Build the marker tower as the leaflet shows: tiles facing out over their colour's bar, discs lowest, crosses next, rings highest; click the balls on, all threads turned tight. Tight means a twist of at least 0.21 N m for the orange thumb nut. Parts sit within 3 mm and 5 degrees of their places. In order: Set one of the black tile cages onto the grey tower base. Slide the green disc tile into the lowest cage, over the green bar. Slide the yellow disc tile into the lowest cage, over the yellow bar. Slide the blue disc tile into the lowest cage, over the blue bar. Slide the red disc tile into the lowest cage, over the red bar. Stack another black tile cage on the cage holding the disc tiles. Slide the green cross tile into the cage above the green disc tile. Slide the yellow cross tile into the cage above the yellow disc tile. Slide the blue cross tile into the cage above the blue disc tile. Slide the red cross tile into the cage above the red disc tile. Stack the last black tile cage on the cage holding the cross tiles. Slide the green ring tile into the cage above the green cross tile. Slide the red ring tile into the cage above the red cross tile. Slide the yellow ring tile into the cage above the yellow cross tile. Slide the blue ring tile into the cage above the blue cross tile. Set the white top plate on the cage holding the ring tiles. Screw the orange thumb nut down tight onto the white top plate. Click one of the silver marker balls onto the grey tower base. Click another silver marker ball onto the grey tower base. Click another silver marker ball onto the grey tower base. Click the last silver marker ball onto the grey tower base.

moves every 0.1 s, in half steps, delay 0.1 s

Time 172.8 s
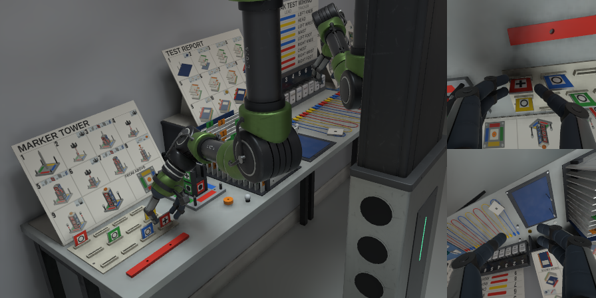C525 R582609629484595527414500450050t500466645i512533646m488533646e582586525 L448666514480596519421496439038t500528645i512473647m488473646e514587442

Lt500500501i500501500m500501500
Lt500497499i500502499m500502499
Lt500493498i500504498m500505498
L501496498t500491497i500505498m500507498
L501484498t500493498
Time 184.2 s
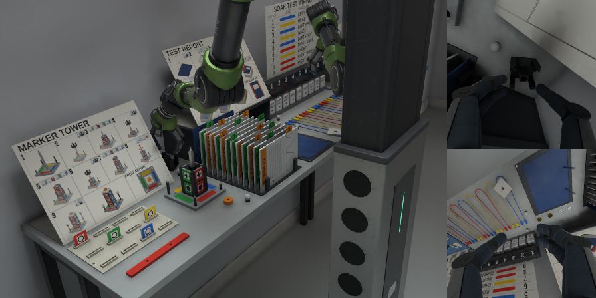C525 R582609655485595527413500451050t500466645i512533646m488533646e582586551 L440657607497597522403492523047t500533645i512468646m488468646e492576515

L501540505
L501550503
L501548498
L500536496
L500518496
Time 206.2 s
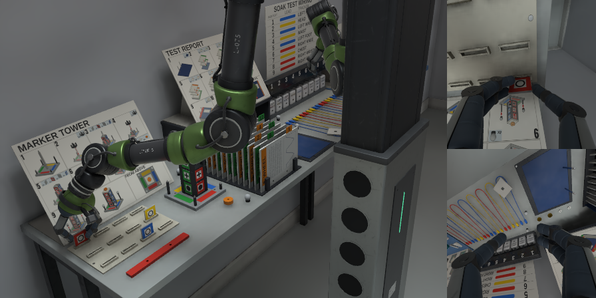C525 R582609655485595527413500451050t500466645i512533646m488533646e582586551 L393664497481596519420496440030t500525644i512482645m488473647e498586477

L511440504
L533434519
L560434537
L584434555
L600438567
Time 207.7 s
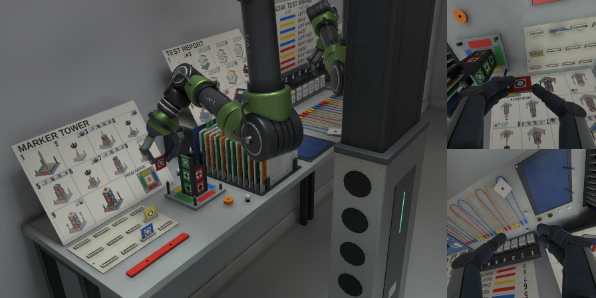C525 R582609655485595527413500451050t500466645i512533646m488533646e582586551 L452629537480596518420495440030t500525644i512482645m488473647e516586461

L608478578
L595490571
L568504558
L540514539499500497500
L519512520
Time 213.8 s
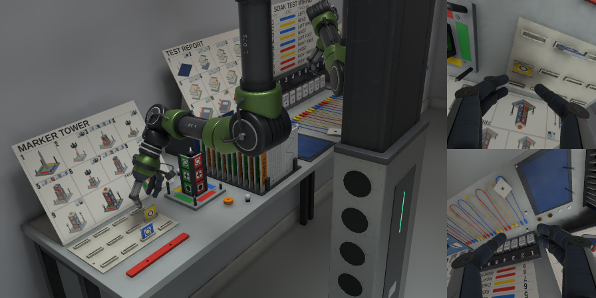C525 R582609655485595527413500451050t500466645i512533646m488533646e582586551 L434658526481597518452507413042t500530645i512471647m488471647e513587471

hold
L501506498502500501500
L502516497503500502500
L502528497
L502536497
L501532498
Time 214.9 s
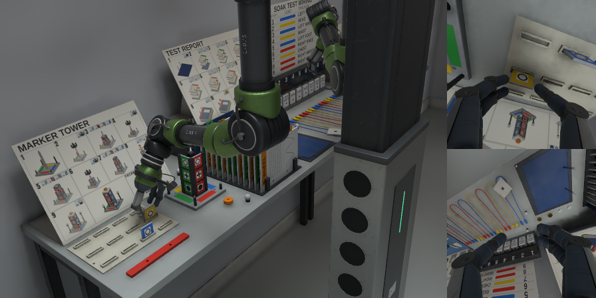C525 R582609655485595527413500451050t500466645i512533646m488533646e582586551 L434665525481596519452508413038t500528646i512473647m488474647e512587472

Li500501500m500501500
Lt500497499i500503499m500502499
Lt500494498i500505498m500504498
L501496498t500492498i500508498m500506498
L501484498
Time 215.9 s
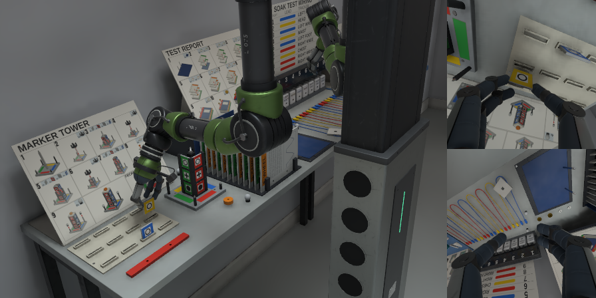C525 R582609655485595527413500451050t500466645i512533646m488533646e582586551 L434657526477595521459510409029t500524645i512473647m488482645e514587470

L514464512524426514500
L517464519529416510500
L521462524531410506500
L524462527533410503500
L525462533535410499500
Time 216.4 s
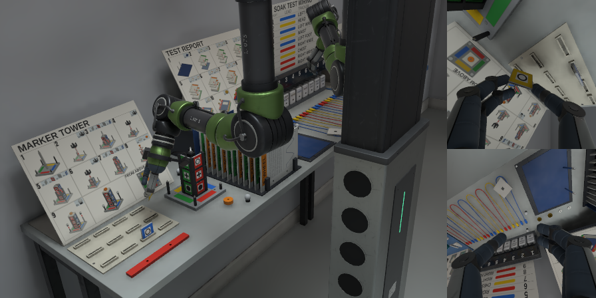C525 R582609655485595527413500451050t500466645i512533646m488533646e582586551 L437649530456588519517529406029t500524645i512473647m488482645e513587470

L526462535537410496500
L527462536539410492500
L527462536541412489500
L529460537541412484500
L528458539540412479500
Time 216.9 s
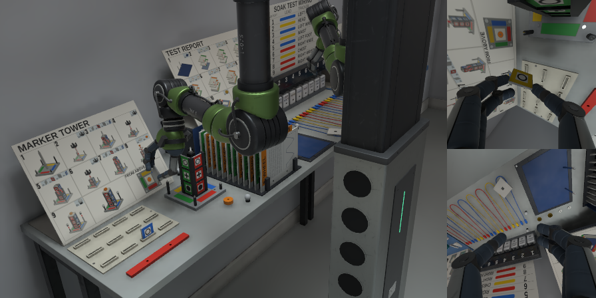C525 R582609655485595527413500451050t500466645i512533646m488533646e582586551 L443640538450586512572548450029t500524645i512473647m488482645e511587472

L529454542537412475500
L528452544533414471500
L528452544527414465500
L530452545520414461500
L531458546511414456500t500494499i500511497m500501500
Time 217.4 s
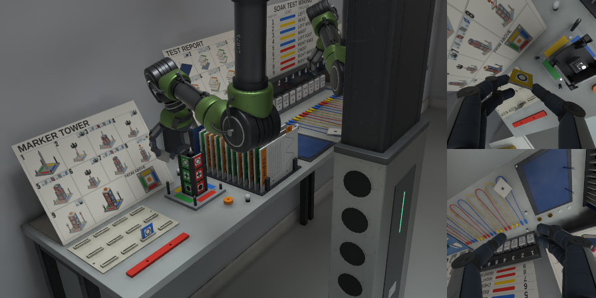C525 R582609655485595527413500451050t500466645i512533646m488533646e582586551 L450631548466594503593533518029t500524645i512473647m488482645e507587478

L533464547505414455500
L535474548498412455500
L538484547493414457500
L538496542486420460500
L533506535481430464500
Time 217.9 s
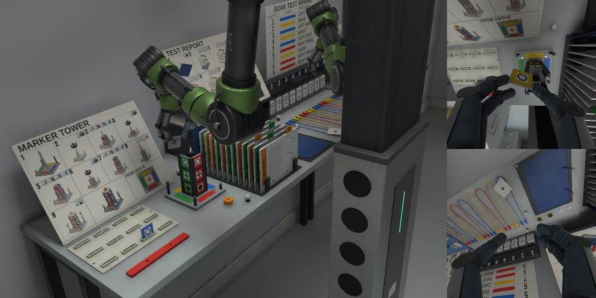C525 R582609655485595527413500451050t500466645i512533646m488533646e582586551 L458626558501599489568507573029t500524645i512473646m488483645e500586486

L524510523483448474500
L515512513487466483500
L509508505493482492500t500495499i500510498m500499500
Lt500498500i500508498m500497501
Lt500499500i500507499m500496501
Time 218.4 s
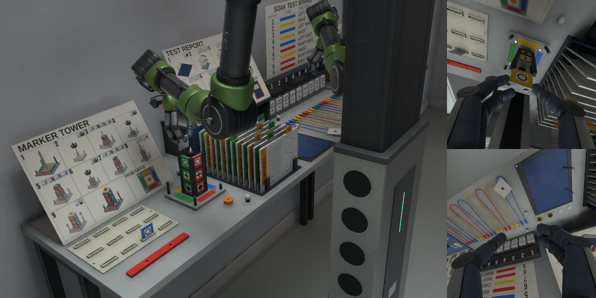C525 R582609655485595527413500451050t500466645i512533646m488533646e582586551 L462628562518597482548507588030t500525645i512473647m488483645e497585490

Lt500498500
Li500506499
hold
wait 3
L502506497498500499500
L503514495
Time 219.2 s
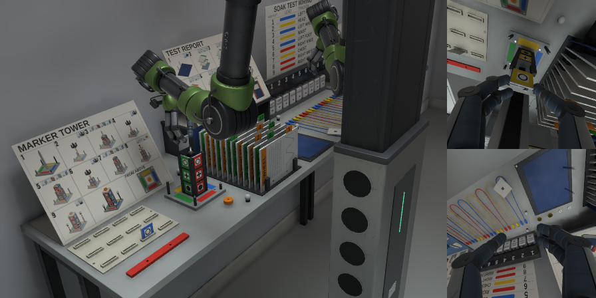C525 R582609655485595527413500451050t500466645i512533646m488533646e582586551 L462628562518597482548507588032t500526646i512474647m488480646e497585490

L502522497499498497500
L502528497
L499532497
L500532496500498500500
L499522497
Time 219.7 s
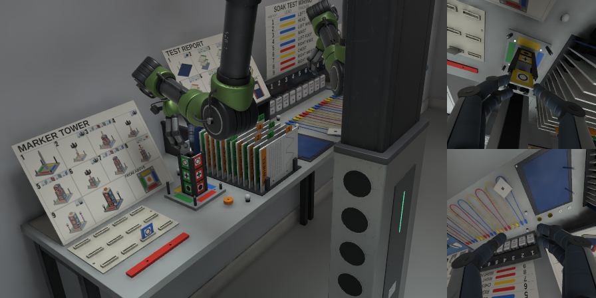C525 R582609655485595527413500451050t500466645i512533646m488533646e582586551 L462634562520596482547507588032t500526646i512474647m488480646e497585489

hold
L501502498
Lt500495499m500501500
Lt500496499m500500501
Lt500497499i500504499m500501500
Lt500499500i500501500m500499500
Lt500501500i500499500
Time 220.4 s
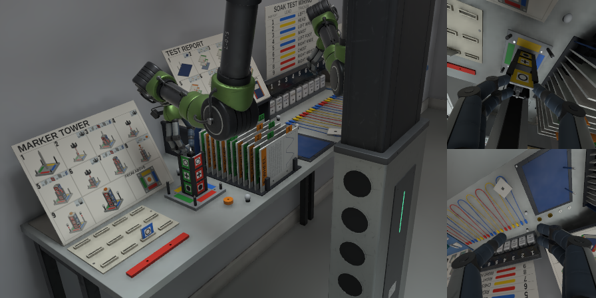C525 R582609655485595527413500451050t500466645i512533646m488533646e582586551 L462636562520596482546507588032t500526646i512474647m488480646e497585489

Lt500502500i500498500m500497500
Lt500504500i500496500m500496500
Lm500496500
Lm500495500
Li500499500m500496500
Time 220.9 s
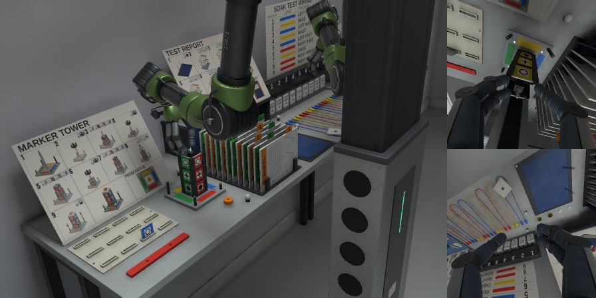C525 R582609655485595527413500451050t500466645i512533646m488533646e582586551 L462636561520596482546507588041t500530646i512470647m488475646e497585489

L501496498i500501500m500496501
L501486498i500501500
L499472497t500499500
L495458493502500504500m500499500
L488452484506498506500
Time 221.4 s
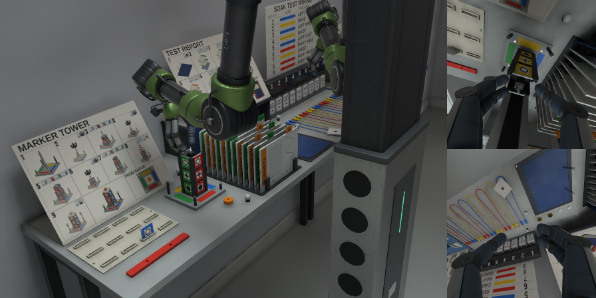C525 R582609655485595527413500451050t500466645i512533646m488533646e582586551 L462632561519596482546507588042t500530646i512471647m488471647e497585489

L476462457508500509500
L465478429514500512500
L456504399514500515500
L455526382515500518500
L454542375512500519500
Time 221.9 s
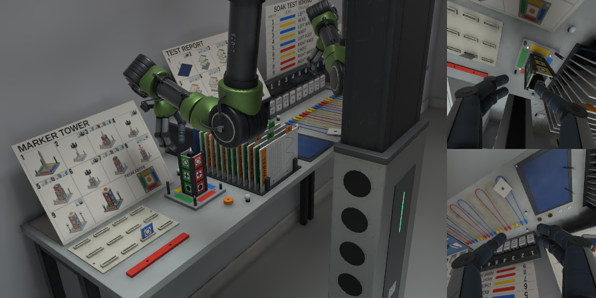C525 R582609655485595527413500451050t500466645i512533646m488533646e582586551 L454629546510599492545503589042t500530646i512471647m488471647e505587479

L456552376512502519500
L459560378512502519500
L460566380511502518500
L462572381511502518500
L463574387511502518500
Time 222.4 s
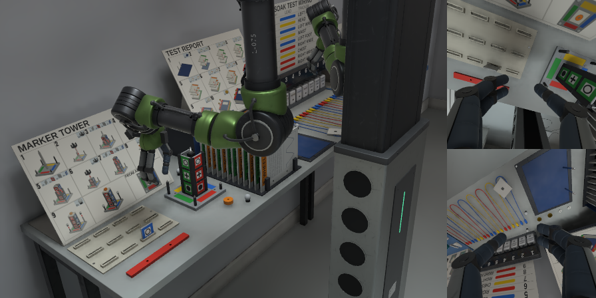C525 R582609655485595527413500451050t500466645i512533646m488533646e582586551 L444642519497600502546500589042t500530646i512471647m488471647e518586472

L468576399511502518500
L474574416510500515500
L484562443506500513500
L494546467504500509500
L499524486
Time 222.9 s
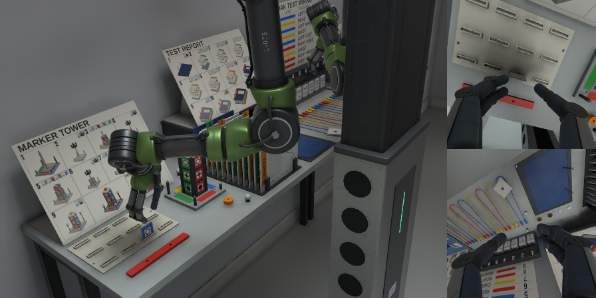C525 R582609655485595527413500451050t500466645i512533646m488533646e582586551 L438657503487599510547498588042t500530646i512471647m488471647e522586474

L501510494
hold
hold
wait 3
L501506498502500501500
L501516498
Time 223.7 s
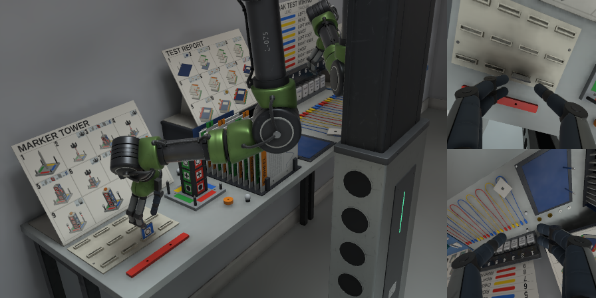C525 R582609655485595527413500451050t500466645i512533646m488533646e582586551 L438658502486599510547498588042t500530646i512471647m488471647e522586474

L501528498
L500536500
L502532501
L501524498
L503512499
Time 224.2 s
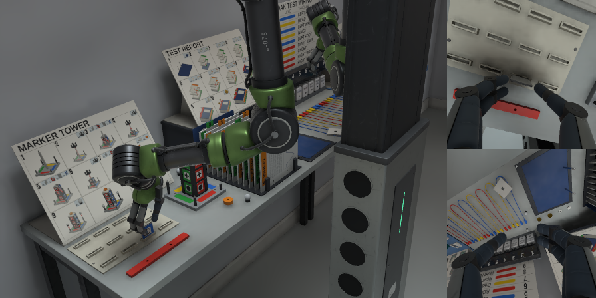C525 R582609655485595527413500451050t500466645i512533646m488533646e582586551 L438664502486598510547498588042t500530646i512471647m488471647e520586474

hold
hold
hold
Lt500494500i500505500m500505500
hold
Lt500494500i500505500m500505500
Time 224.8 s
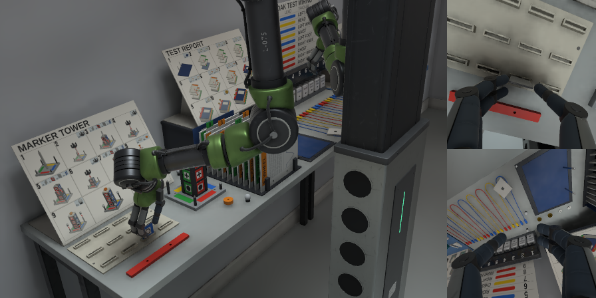C525 R582609655485595527413500451050t500466645i512533646m488533646e582586551 L438666503486598510547498588038t500527646i512473647m488473647e520586474

Lt500498499i500501499m500501499
Lt500495498i500504499m500502499
Lt500492497i500507498m500504499
Lt500492497i500509498m500505499
Li500510498
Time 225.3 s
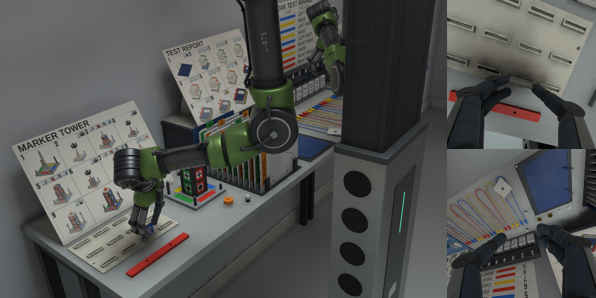C525 R582609655485595527413500451050t500466645i512533646m488533646e582586551 L438666503486598510547498588032t500524645i512472647m488478646e520586474

hold
Lt500494499
hold
hold
L501484498
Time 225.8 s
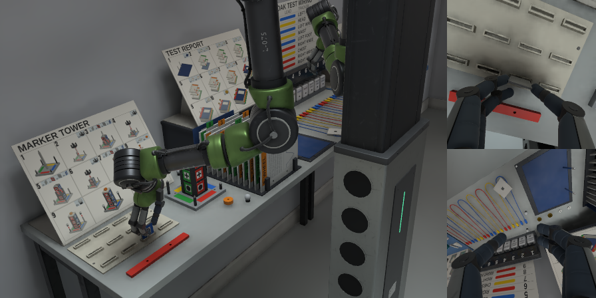C525 R582609655485595527413500451050t500466645i512533646m488533646e582586551 L438666503486598510547498588030t500523645i512472647m488481645e520586474

L501470498500502500500
L501458498501506503500i500511498m500501500
L502458497503514506500
L504464498508534514500
L506474501513554521500
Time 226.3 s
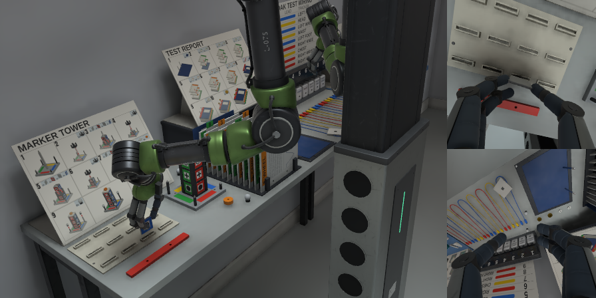C525 R582609655485595527413500451050t500466645i512533646m488533646e582586551 L438659502484598512552498586030t500523645i512472647m488481645e522586474

L510478510512574528500
L513480517510584531500
L517478523504590533500
L519478527502590533500
L521478533496590535500
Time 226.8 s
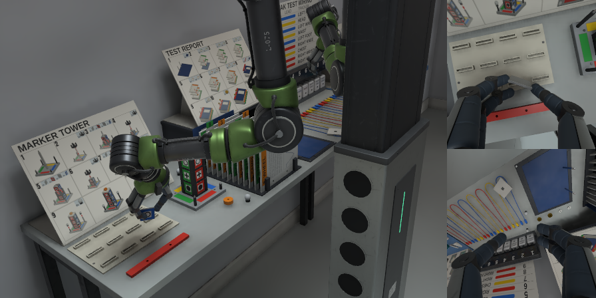C525 R582609655485595527413500451050t500466645i512533646m488533646e582586551 L440654506476592531590509543030t500524645i512472647m488481645e523586473

L521476535492590534500
L520474537489590535500
L520472537487590534500
L521472540483590534500i500512497
L523470541480590535500
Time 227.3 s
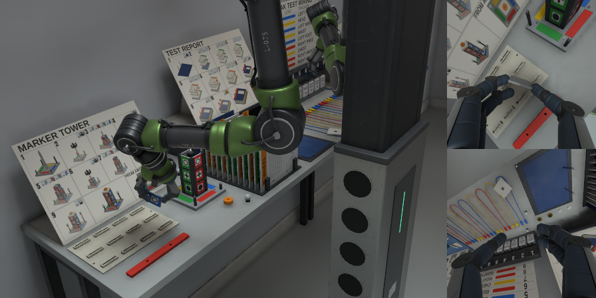C525 R582609655485595527413500451050t500466645i512533646m488533646e582586551 L445648514477588542590535475030t500524645i512472647m488481645e524586470

L522468542478590534500
L522466542478588534500
L521466544477588533500
L523464545473588531500
L523462545471588530500
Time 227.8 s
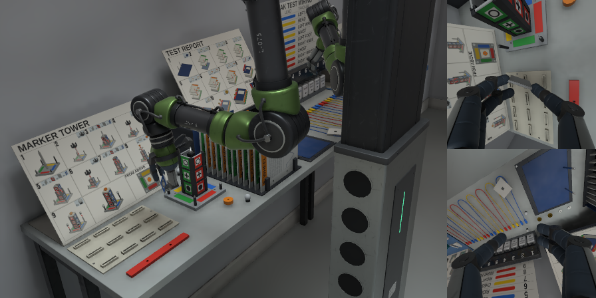C525 R582609655485595527413500451050t500466645i512533646m488533646e582586551 L450641524483590540541543420030t500524645i512472647m488481645e521586465

L523460548470588529500
L525458549469586526500
L527458550467586525500
L527458553468588523500
L527460553466588522500
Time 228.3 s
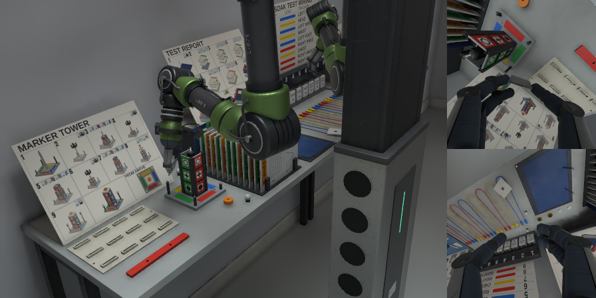C525 R582609655485595527413500451050t500466645i512533646m488533646e582586551 L455632535487595527473523407030t500524645i512472647m488481645e515586466

L529464554464588519500
L531466555463588516500
L532470557465590512500
L532472557466590511500
L532480557467592506500
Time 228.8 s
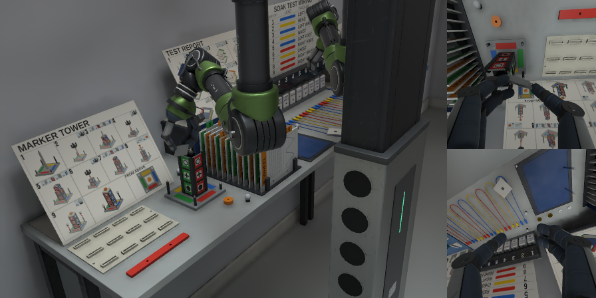C525 R582609655485595527413500451050t500466645i512533646m488533646e582586551 L461625547487599509417494444030t500524645i512472647m488481645e510587472

L533486556467592504500
L531496555469592498500
L530504552471590495500
L524516543473584491500
L519524536476574489500
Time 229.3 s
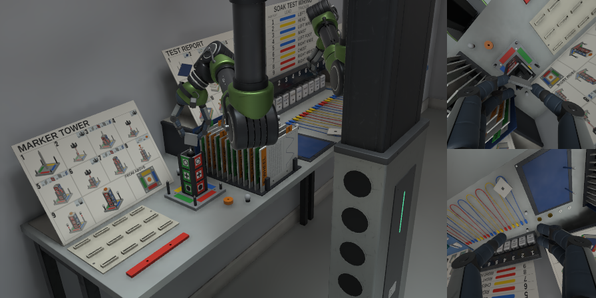C525 R582609655485595527413500451050t500466645i512533646m488533646e582586551 L468624560487599493402488513030t500524645i512472647m488481645e509587478

L511526525483556490500
L505522515489538491500
hold
L501504498499508497500
L502500497
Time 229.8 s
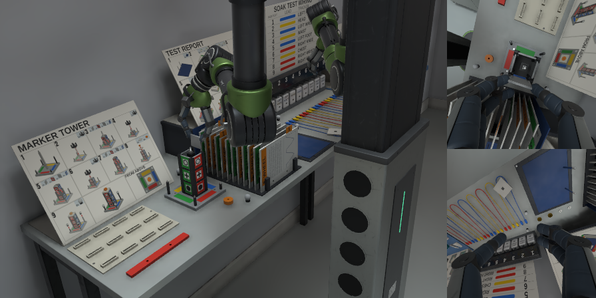C525 R582609655485595527413500451050t500466645i512533646m488533646e582586551 L470628564490598486412498547030t500524645i512472647m488481645e508587480

hold
hold
hold
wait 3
L498502499498494499500
L496506500498490499500
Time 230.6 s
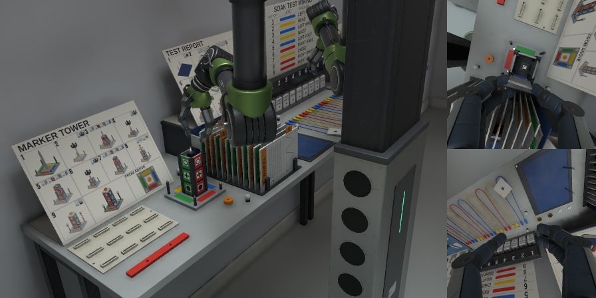C525 R582609655485595527413500451050t500466645i512533646m488533646e582586551 L470628564490598486411498546030t500524645i512472647m488481645e508587480

L496512500497488498500
L498516499
L501520498
L502524497500502500500
L502526497500506500500
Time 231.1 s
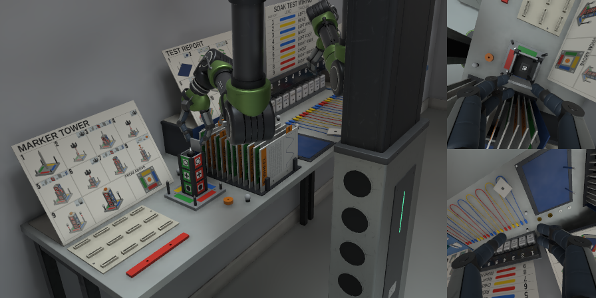C525 R582609655485595527413500451050t500466645i512533646m488533646e582586551 L470632565492598484409499542030t500524645i512472647m488481645e508587482

L503524495500508500500
L502516497
hold
hold
hold
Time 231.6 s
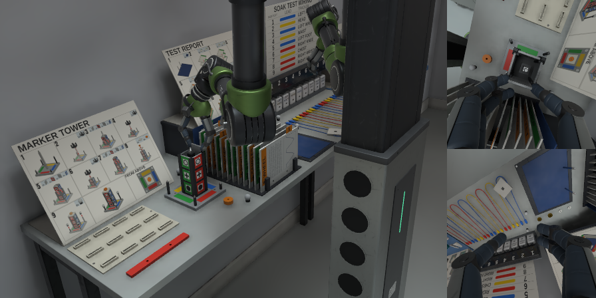C525 R582609655485595527413500451050t500466645i512533646m488533646e582586551 L470636564491598484411500545030t500524645i512472647m488481645e508587481

Lt500495499i500509497
Lt500498500i500503499
Lt500501500i500499500m500499500
Lt500502500i500498500m500498500
Lt500503500i500497500m500496500
Lt500503500i500497500m500496500
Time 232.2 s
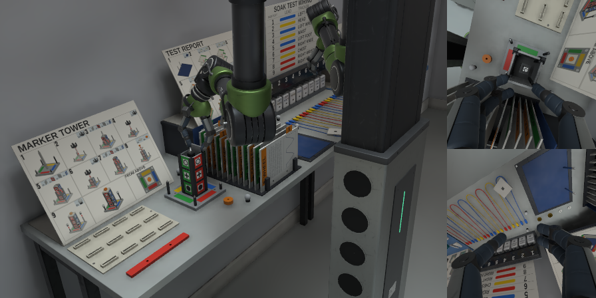C525 R582609655485595527413500451050t500466645i512533646m488533646e582586551 L470636564491598484411500545034t500526645i512470647m488480645e508587481

Lt500503500m500496500
Li500501500m500494501
R501500498500502500500 L501496498t500502500i500502500
R504502498498508499500 L501486498m500495501
R507510500495516497500t500495500i500504500m500504500 L499472497t500505500i500498500m500494501
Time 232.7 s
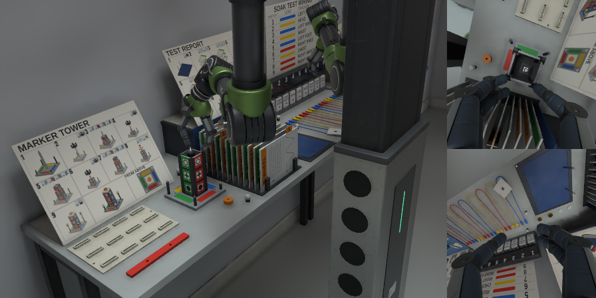C525 R582609655485595527412500452050t500466645i512533646m488533646e582587551 L470635564491598484411500545041t500529645i512470647m488473646e508587481

R515534502491528495500t500492500i500507500m500507500 L498462492503492499500i500497500m500494501
R524562507487538495500i500507500m500507500 L491458483506482497500
R533592510482546495500 L480458459509468496500
R540614511480552495500 L467458433512456495500
R544628511480554495500 L452458403514446496500
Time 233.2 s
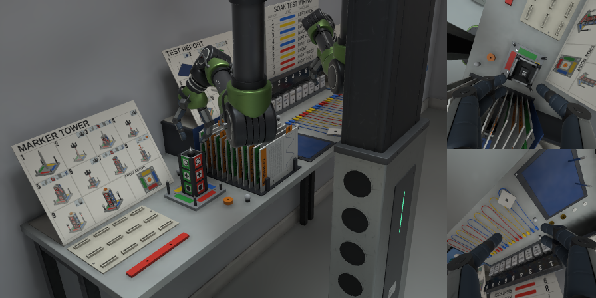C525 R588624657495598520402500479064t500459645i512540646m488540646e581587558 L467626559496599488405500530049t500534645i512467647m488468647e508587478

R545634510480554498500 L444460385515442495500
R545634510482552499500 L438464375515442497500
R543632509481550501500 L438468370514442499500
R537620507483546502500 L437470369515444502500
R528604507486540501500 L437472369514444503500
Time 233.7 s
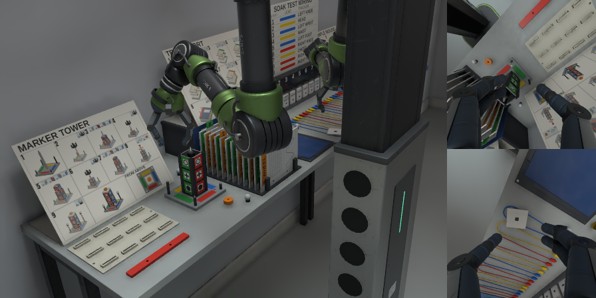C525 R598654660501600505402500519064t500459645i512540646m488540646e581585575 L453619533501600500401501486049t500534645i512467647m488467647e515586465

R517578503490528501500 L437474369513446505500
R510550499495518501500 L438476367510446506500
R504524498497510501500 L438478367512446507500
R501508498 L436478366511444509500
L436480366510444510500
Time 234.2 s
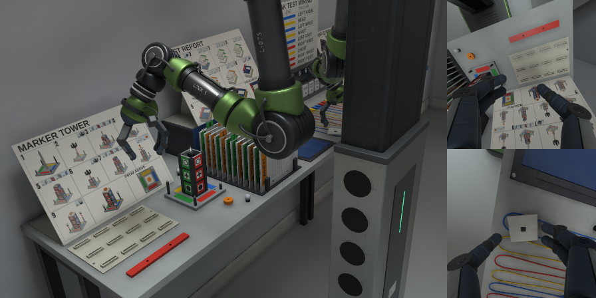C525 R600666660500600500406500533064t500459645i512540646m488540646e582583584 L439613505496599511415502447049t500534645i512467647m488467647e526585464

L438482367509442512500
L439484368510442515500
R501498498 L442484372509440517500
L449488388507444516500
L459492407505448515500
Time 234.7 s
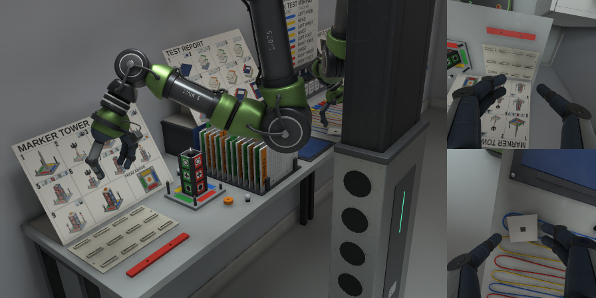C525 R600666660500600500406500533064t500459645i512540646m488540646e582583584 L426609477480597514446501416049t500534645i512467647m488467647e526585472

L474496437505458512500
L487500463501470510500
L494500483500482507500
L500500493
hold
